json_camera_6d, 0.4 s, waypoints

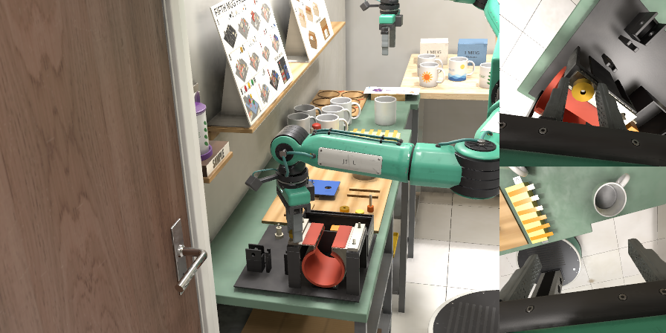R 489 -418 2265, 7 92 39, 38 -39 84, 110. L 100 146 1431, 7 91 40, -21 -38 90, 34. Base. Camera 849, -7 -92 -39
{"right": {"position": [0.489, -0.418, 2.265], "rotation": [-0.920, -0.091, 0.380, 0.385, -0.388, 0.838], "gripper": 0.110}, "left": {"position": [0.100, 0.146, 1.431], "rotation": [-0.975, 0.148, -0.168, -0.213, -0.378, 0.901], "gripper": 0.034}, "base": [0.000, 0.000, 0.000]}

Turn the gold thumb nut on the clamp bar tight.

{"right": {"position": [0.489, -0.418, 2.265], "rotation": [-0.921, -0.092, 0.380, 0.384, -0.388, 0.838], "gripper": 0.110}, "left": {"position": [0.100, 0.146, 1.431], "rotation": [-0.414, 0.393, -0.821, -0.907, -0.107, 0.407], "gripper": 0.034}, "base": [0.000, 0.000, 0.000]}
